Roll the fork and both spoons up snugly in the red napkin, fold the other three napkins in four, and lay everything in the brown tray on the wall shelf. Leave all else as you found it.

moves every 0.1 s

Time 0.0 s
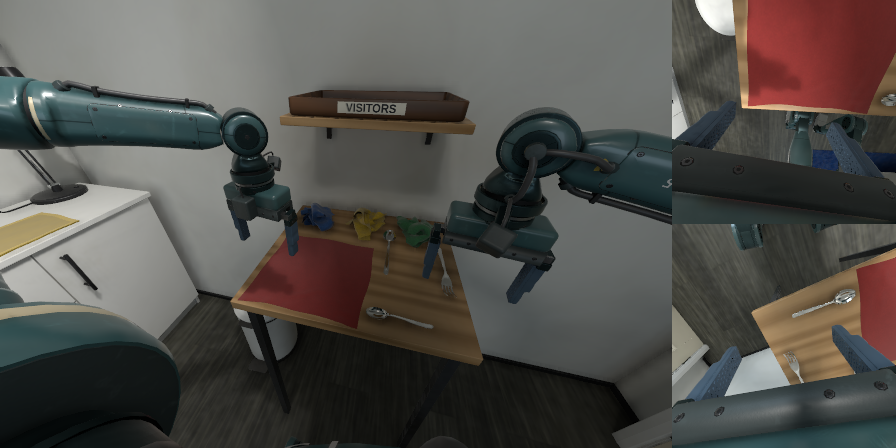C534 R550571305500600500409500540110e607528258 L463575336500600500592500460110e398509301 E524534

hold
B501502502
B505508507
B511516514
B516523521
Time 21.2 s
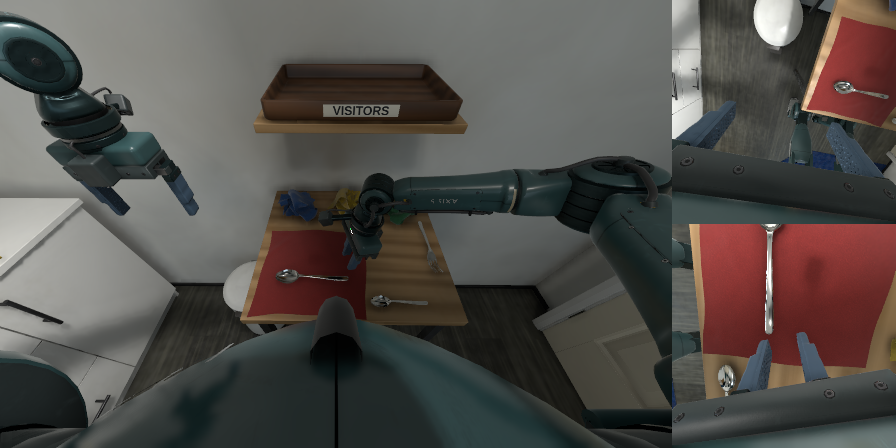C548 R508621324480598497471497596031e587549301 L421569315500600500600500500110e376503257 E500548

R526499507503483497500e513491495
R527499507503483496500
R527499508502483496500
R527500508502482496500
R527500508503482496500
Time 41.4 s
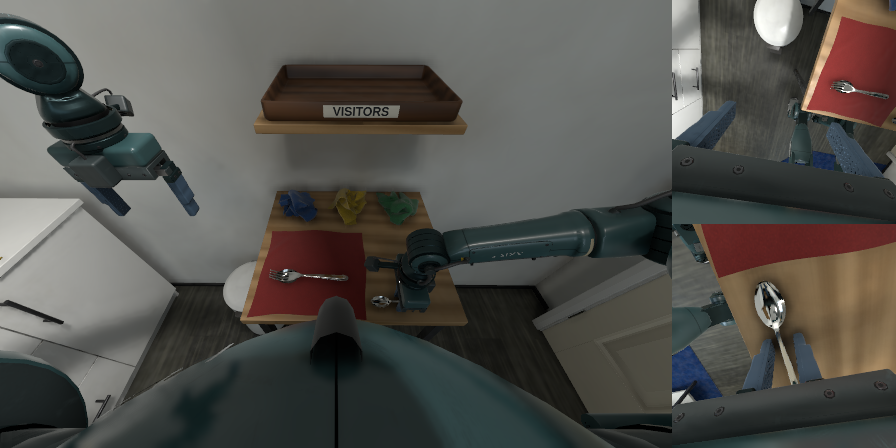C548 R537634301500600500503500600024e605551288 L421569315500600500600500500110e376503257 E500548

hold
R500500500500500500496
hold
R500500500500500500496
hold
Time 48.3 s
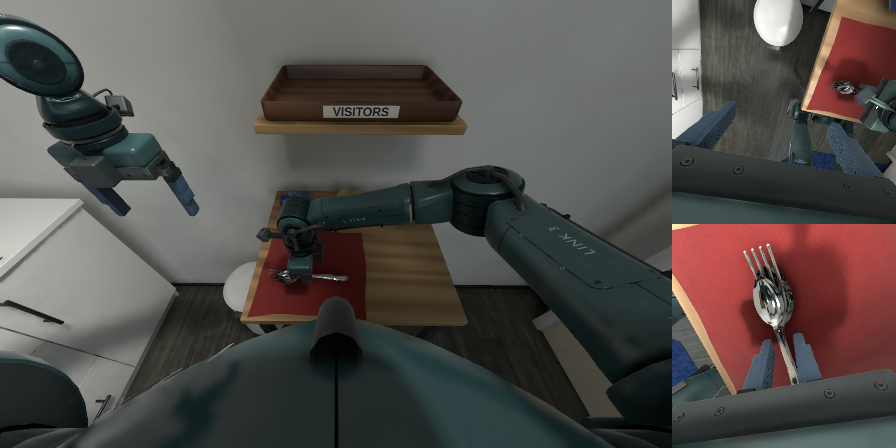C548 R480630318500600500501500600024e552556306 L421569315500600500600500500110e376503257 E500548

R502492500
R504484499500500500504
R505482498
R506485496
R511491494
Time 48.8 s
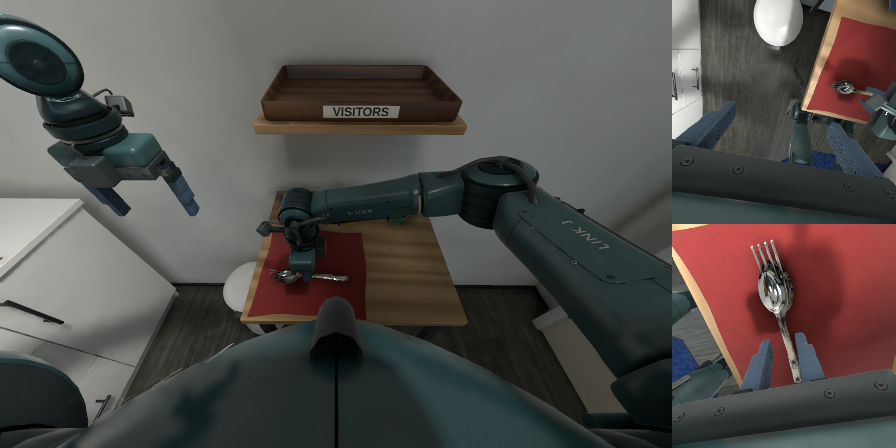C548 R482624317500600500501500600028e555552307 L421569315500600500600500500110e376503257 E500548

R516497491
R522500486
R526500482e525494499
R529500480
R530500479499500499503
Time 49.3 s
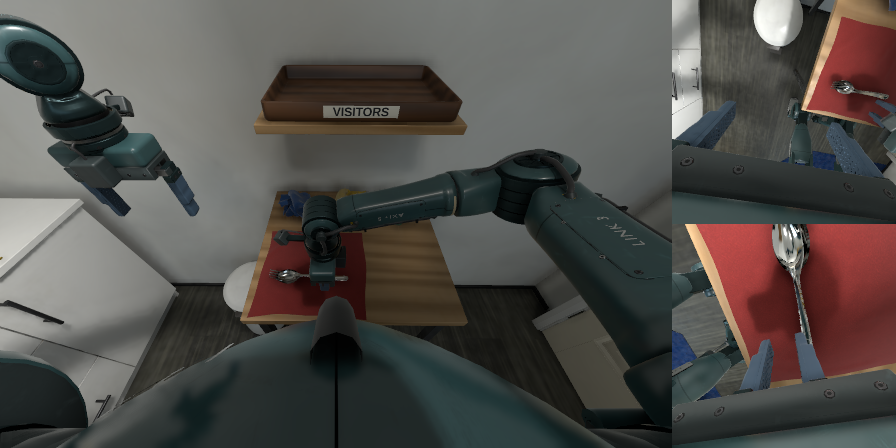C548 R494623309500600501501499600028e567550307 L421569315500600500600500500110e376503257 E500548

R527500481
R523501482
R518504484500500500500
R514508486
R511511489
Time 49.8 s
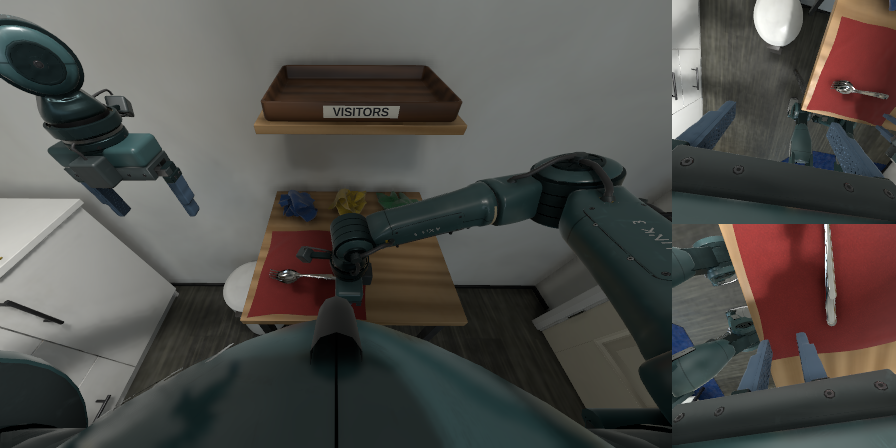C548 R505624300500600500501500600031e577550304 L421569315500600500600500500110e376503257 E500548

R508511491
R504507495
hold
hold
hold
hold
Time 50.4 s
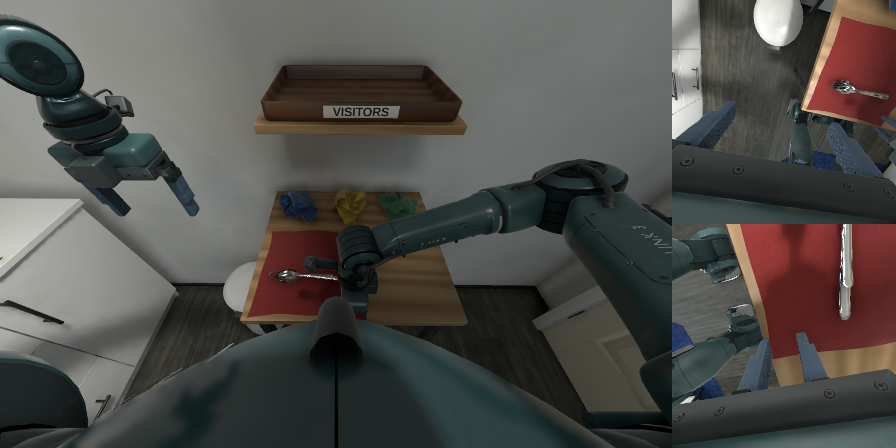C548 R507627298500600500501500600031e579552303 L421569315500600500600500500110e376503257 E500548

L498500500
L495501499
L491502498501499500500
L488503497e496502490
L485503496501498500500e496501488
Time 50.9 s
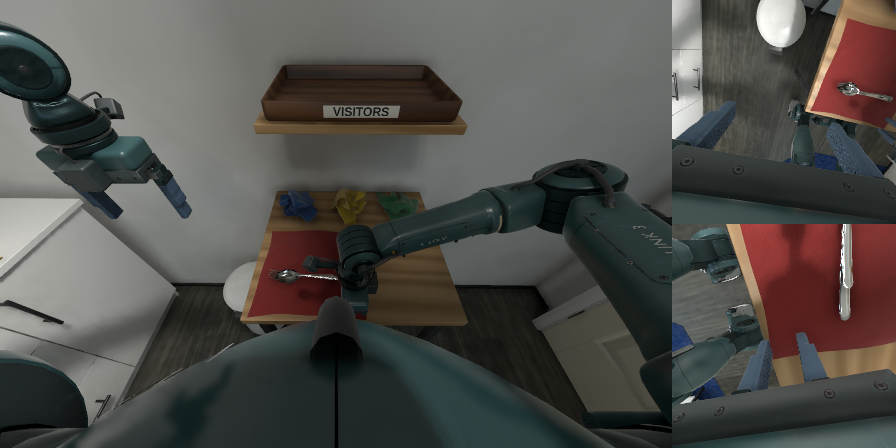C548 R507627298500600500501500600031e579551303 L417570314500600501600500501110e374504254 E500548

L484504495e494504487
L482506494500499499500e492508485
L480509493500499499500e492510484
L480510492501499499500e491512482
L482513490501499498500e490514481
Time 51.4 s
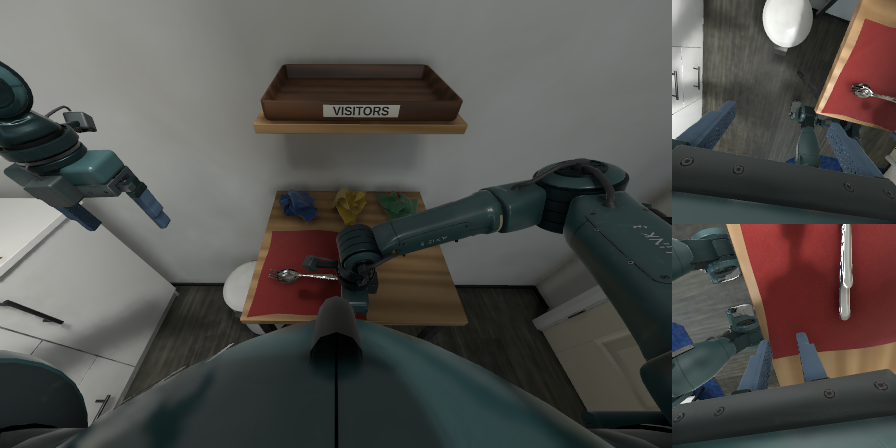C548 R507627298500600500501500600031e579551303 L407574311502600502600498503110e370508246 E500548

L483515490501500497500e491516482
L486518490500501497500e491520484
L490521489500503496500e492523486
L496523489500504495500
L501525490500506494500
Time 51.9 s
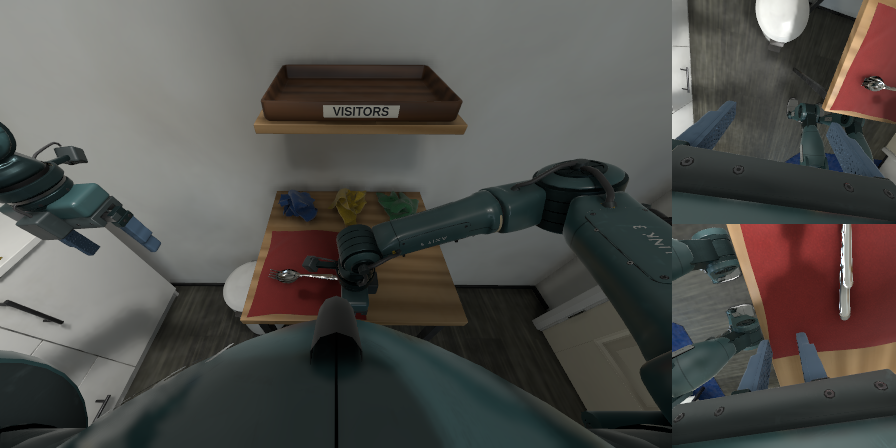C548 R507627298500600500501500600031e579551303 L403585305510599503599490498110e365520237 E500548

L506526492500508494500e494531494
L513527493500509494500e495534498
L520527495501511494500e497532503
L525526496501514494500e499532507
Re500500501 L530524498502516494500e500532510
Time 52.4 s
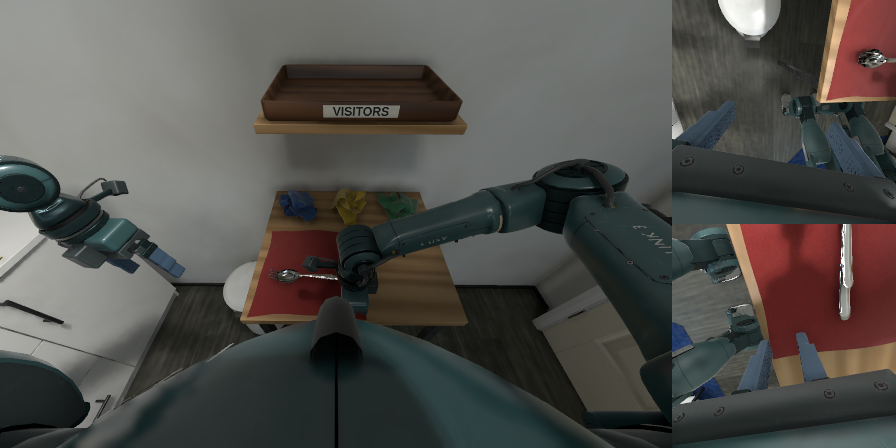C548 R507627298500600500501500600031e579551303 L412599302522598500595479477110e363536237 E500548

L534523499502517494500e502531515
L539520501503520495500e503527520
L541519499503521496500e506523525
L540515499503522497500e507519527
L539512498504523498500e509516529
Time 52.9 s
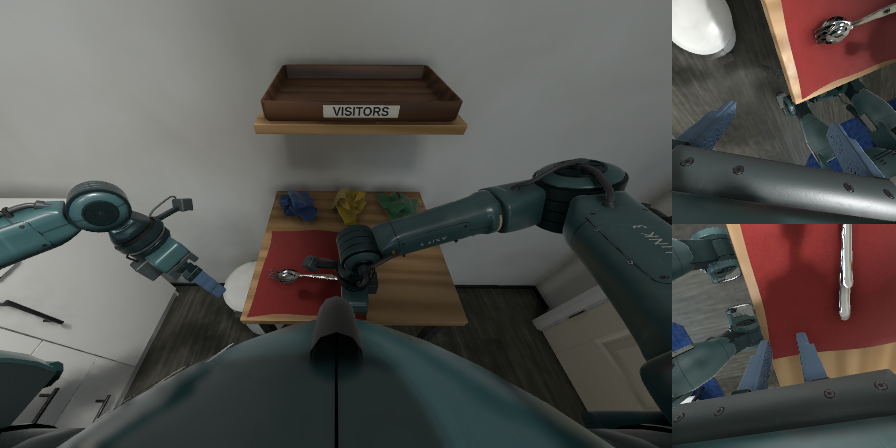C548 R507627298500600500501500600031e579551303 L433609302528596495578474443110e365550248 E500548

L537510498504523499500e510512530
L534509497505523500500e511506530
L531507496505523502500e512502531
L527506496505522503500e513499531
L522506496505522504500e513494530
